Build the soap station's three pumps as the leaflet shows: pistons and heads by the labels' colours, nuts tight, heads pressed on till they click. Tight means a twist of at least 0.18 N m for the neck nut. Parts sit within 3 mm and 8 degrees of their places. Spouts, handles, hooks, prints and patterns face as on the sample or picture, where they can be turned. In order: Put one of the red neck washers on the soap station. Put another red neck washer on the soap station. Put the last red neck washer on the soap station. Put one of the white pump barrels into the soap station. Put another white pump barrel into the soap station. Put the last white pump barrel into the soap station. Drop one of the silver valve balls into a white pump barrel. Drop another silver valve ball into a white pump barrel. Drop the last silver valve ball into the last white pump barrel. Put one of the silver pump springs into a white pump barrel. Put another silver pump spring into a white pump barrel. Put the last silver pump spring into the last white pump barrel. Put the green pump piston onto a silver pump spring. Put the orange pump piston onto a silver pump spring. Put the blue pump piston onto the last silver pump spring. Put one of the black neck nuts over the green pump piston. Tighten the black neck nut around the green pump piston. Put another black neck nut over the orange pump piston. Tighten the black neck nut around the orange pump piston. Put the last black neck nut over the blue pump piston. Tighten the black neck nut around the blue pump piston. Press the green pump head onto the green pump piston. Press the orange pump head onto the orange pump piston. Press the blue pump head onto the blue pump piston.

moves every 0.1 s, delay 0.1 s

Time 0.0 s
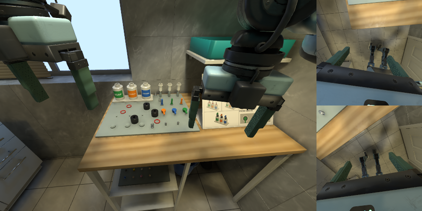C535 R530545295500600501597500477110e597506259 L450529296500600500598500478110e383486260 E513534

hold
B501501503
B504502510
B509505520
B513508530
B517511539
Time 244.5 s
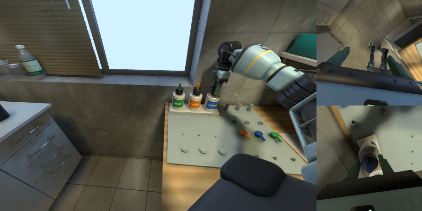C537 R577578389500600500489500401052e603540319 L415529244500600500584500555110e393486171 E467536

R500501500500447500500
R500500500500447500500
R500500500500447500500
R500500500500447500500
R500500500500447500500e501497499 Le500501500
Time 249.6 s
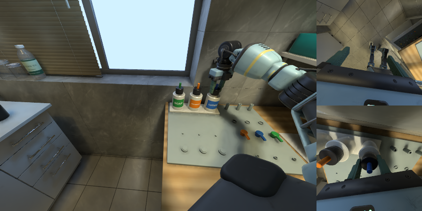C537 R577577388500600500595500530044e604539318 L415528243500600500584500555110e394485171 E467536

hold
R500500500500501500496
hold
R500500500500500500500
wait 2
R500500500500522500500
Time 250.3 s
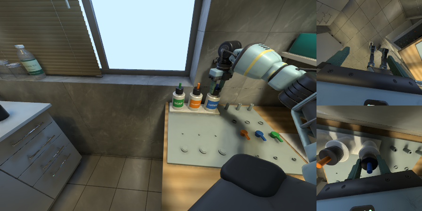C537 R577577388500600500596500529044e604539318 L415528243500600500584500555110e394485170 E467536

R500500500500545500500
R500500500500553500500
R500500500500553500500
R500500500500553500500
R499500500500553500500
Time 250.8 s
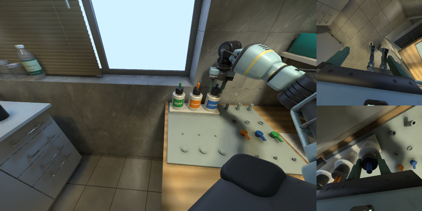C537 R577577388500600500591500458044e604540319 L415528243500600500584500555110e394485170 E467536

R499500500500553500500e501498500
R499500501500553500500
R499500501500553500500
R499500501500553500500
R499500501500554500500
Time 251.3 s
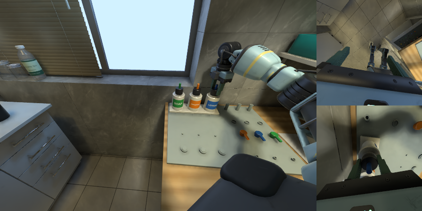C537 R577578389500600500524500403044e604541319 L415529244500600500584500555110e393485171 E467536

R499500501500550499500
R499500501500531499500
R499500502500511500510
R499500502500501500508
hold
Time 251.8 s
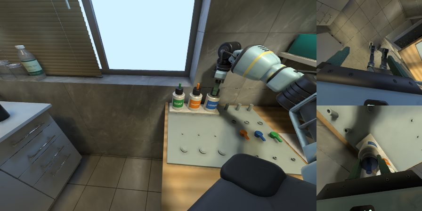C537 R577578388500600499448500415044e604541319 L415529244500600500584500555110e393485171 E467536

hold
hold
hold
R500500500500496500500
R500500499500478500500
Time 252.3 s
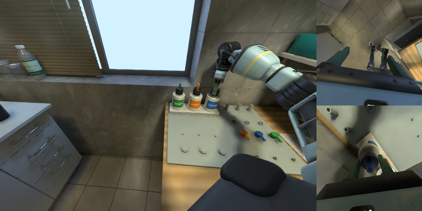C537 R577578389500600500448500414052e603541319 L415529244500600500584500555110e394485170 E467536

R500500500500458500500e502497499
R501500500500448500500
R500500500500447500500
R500501500500447500500
R500500500500447501500
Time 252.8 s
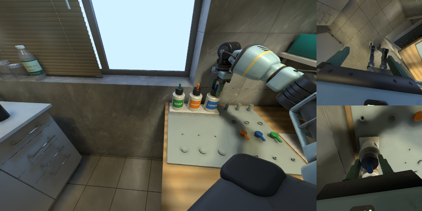C537 R577579389500600500518500402052e604541319 L415529244500600500584500555110e393485171 E467536

R500500500500447500500
R500500500500447500500
R500500500500447500500
R500500500500447500500e500497500 Le500501500
R500500500500446500500
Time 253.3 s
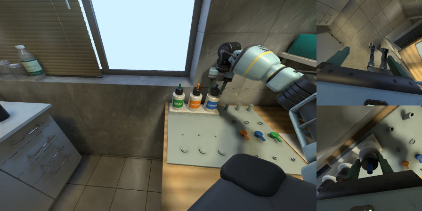C537 R577579389500600500593500462052e604541319 L415529244500600500584500555110e393485171 E467536

R500499500500450500496
R500500500500469500500
R500501500500489500496
R500500500500498500496
R500500500500500500496
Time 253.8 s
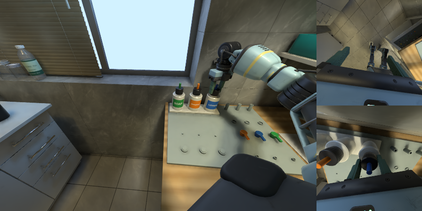C537 R577578389500600500596500530045e604540319 L415529244500600500584500555110e393485171 E467536

R500500500500501500496
hold
R500500500500500500496
hold
hold
R500500500500522500500
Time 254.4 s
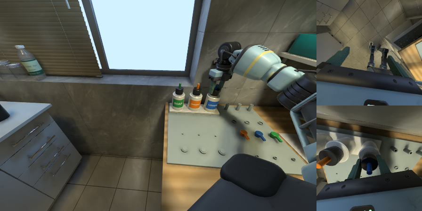C537 R577578389500600500596500529043e604540319 L415529244500600500584500555110e393485171 E467536

R500500500500545500500
R500500500500553500500
R500500500499553500500e500498501
R499500500499553500500
R499500500500553500500
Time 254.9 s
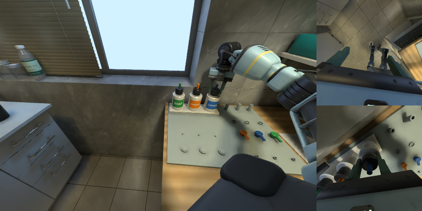C537 R577579389500600500586500449043e604541319 L415529244500600500584500555110e393485171 E467536

R499500500500553500500
R499500501500553500500
R498500501500553500500
R498500501500554500500e499497501 Le500501500
R498500501500553500500
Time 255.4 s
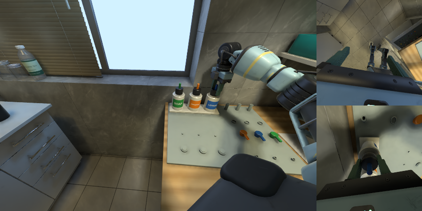C537 R577579389500600500503500400043e604541319 L415529244500600500584500555110e393485171 E467536

R498500502500549500500
R498500502500531500500
R498500502500511500510
R498500502500502500509
hold
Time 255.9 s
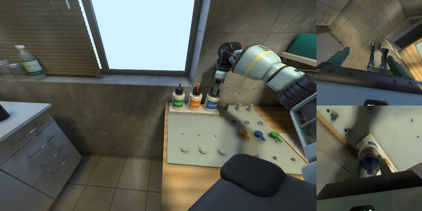C537 R577578389500600500448499415052e604540319 L415528244500600500584500555110e393485171 E467536

hold
R501500500501496500500
R501500500501477500500
R500500500500458500500
R500500500499449500500
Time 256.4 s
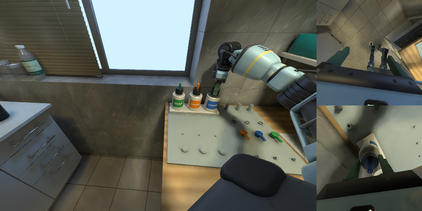C537 R577578389500600500469500405052e604540319 L415529244500600500584500555110e393485171 E467536

R500500500500447500500
R500500500500447500500
R500500500500447500500e501498500
R500500500500447500500
R500500500500447500500
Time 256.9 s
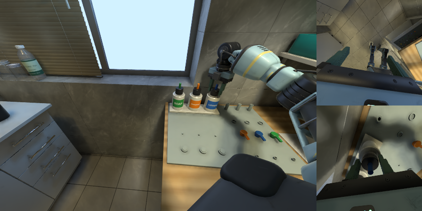C537 R577579389500600500563500422052e603541319 L415529244500600500584500555110e393485171 E467536

R500501500500446500500
R500500500500446500500
R500499500500447500500
R500500500500451500496
R500500500500469500500e500497500 Le500501500
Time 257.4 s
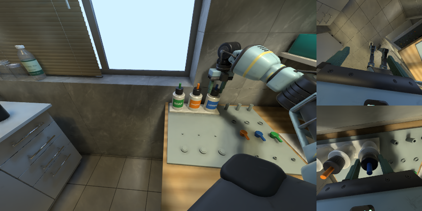C537 R577578389500600500599500511052e604541319 L415529244500600500584500555110e393485171 E467536

R500500500500489500496
hold
R500500500500500500496
hold
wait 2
R500500500500523500496
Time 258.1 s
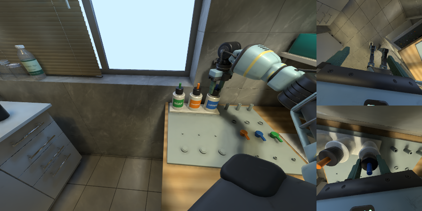C537 R577578389500600500596500529044e604540319 L415528244500600500584500555110e394485171 E467536

R500500500500545500500
R500500500500552500500
R500500500500553500500
R499500500500553500500
R499500500500553500500e499497500 Le500501500
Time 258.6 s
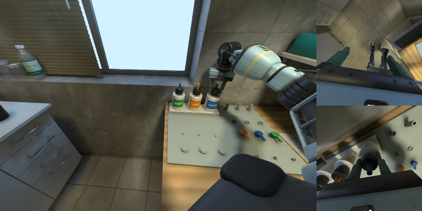C537 R577578389500600500591500458044e604540319 L415528243500600500584500555110e393485171 E467536

R499500501500553500500
R498500501500553500500
R498500501500554500500
R497501501500554500500
R497501502500554500500
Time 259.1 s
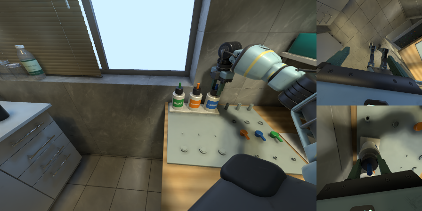C537 R577578388500600500514500401044e604540319 L415528243500600500584500555110e393485171 E467536

R498500503500550500500
R500501502500532500500
R500501502501513500510
R500501502501503500509
hold
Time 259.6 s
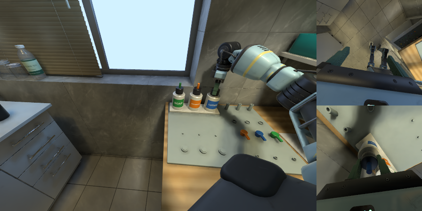C537 R577578389500600500448500414049e604541319 L415528243500600500584500555110e394485171 E467536

hold
R500499500500497500500
R500499500500481500500
R500500500500465500500e501497500
R500501500500457500500
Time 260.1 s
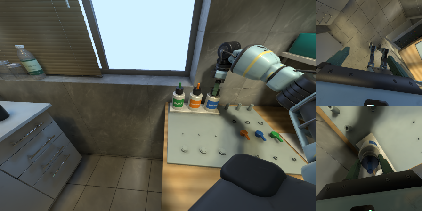C537 R577578389500600500459500409052e603541319 L415528243500600500584500555110e394485171 E467536

R500500500500459500496
R501501499500474500500
R501500500500491500496
hold
R500500502500500500496
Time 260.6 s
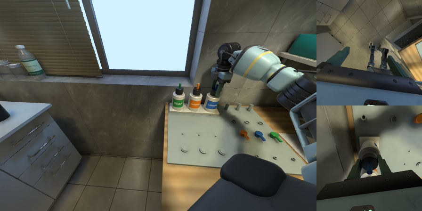C537 R577579389500600500513500401045e604541319 L415529244500600500584500555110e393485171 E467536

hold
R500500502501500500496
hold
hold
hold
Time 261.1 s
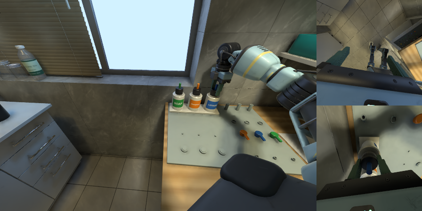C537 R577579389500600499513499401043e604541319 L415529244500600500584500555110e393485171 E467536

R500500502500515500500
R500500502500529500500
R499500502501535500500
R499500501501534500500
R499500501500523500500
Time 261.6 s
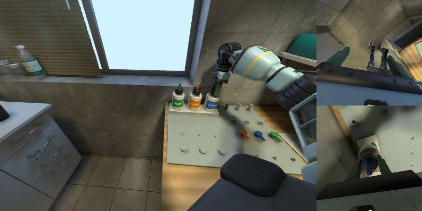C537 R577579389500600500476500403044e604541319 L415529244500600500584500555110e393485171 E467536

hold
R499500502
hold
hold
R499500502501511500500
R499500502501518500500
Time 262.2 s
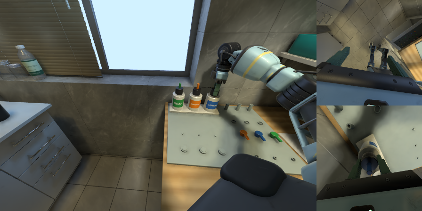C537 R577579388500600499462499407044e604541319 L415529244500600500584500555110e393485171 E467536

R500500502500514500500
hold
R500500501
R500500501501502500506
hold
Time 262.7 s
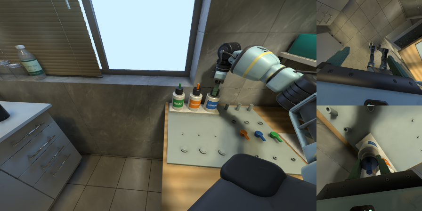C537 R577579388500600500449500414043e604541319 L415529244500600500584500555110e393485171 E467536

hold
hold
R500500502500501500510
hold
hold
hold
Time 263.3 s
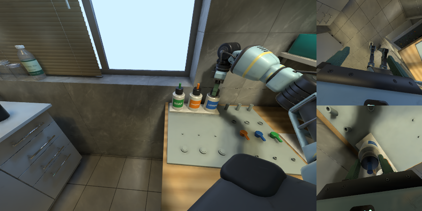C537 R577579389500600500449499414053e603541319 L415529244500600500584500555110e393485171 E467536

R500494499
R500485500
R500477500e496489502 Le500501500
R500471500
R502469498500499499500
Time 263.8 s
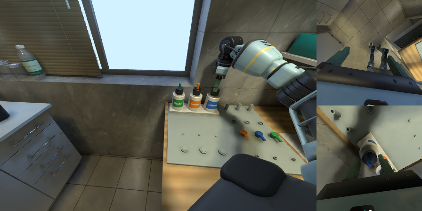C537 R577571389500600500449500414053e603539319 L415529244500600500584500555110e393485171 E467536

R504473496500497499500
R511485490499492498496
R520502482499486497500
R529515475499480496496
R534521470498476495500
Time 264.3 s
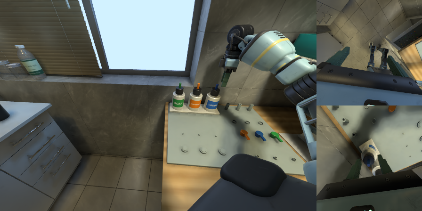C537 R583564383504600499463501407045e605536317 L415528244500600500584500555110e394485171 E467536

R536522468498474495497
R536522468499473495500
R537522468500473495500
R537522468500473495500
R536522468500473494500e527514457 Le500501500
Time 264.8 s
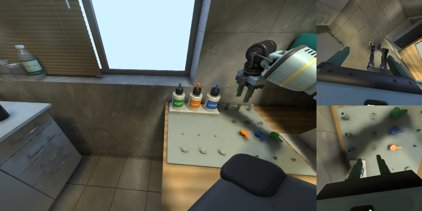C537 R603576365514599503513501401042e624543299 L415528244500600500584500555110e393485171 E467536

R535522469501473494500
R535522470502474495500
R536522469502474496500
R535522469503473496500e514511444 Le500500499
R535522470503473496500e510512443
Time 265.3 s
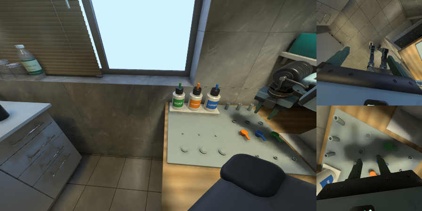C537 R621587350519597513555500416042e637549272 L415528243500600500584500555110e393485171 E467536

R530519475503477497500e505509451
R522514481503483497500e502507461
R514509487502488498500e500505474
R508505493500493499500e500503486
R503502498
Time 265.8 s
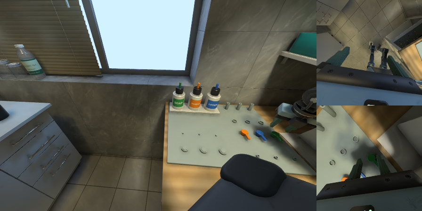C537 R635596337517595526583500444042e640553248 L415528243500600500584500555110e394485171 E467536

R501501499
hold
hold
hold
hold
R500509500
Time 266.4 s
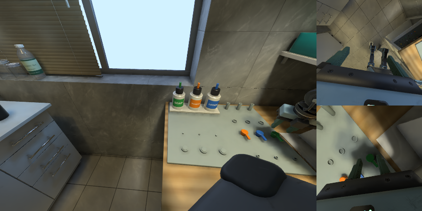C537 R636596336517595526583500445042e640553247 L415527243500600500584500555110e394485170 E467536

R500517499
R500520498e499505497
R500519499e499508497
R500514500e500503498
R500507500e500501499 Le500501500
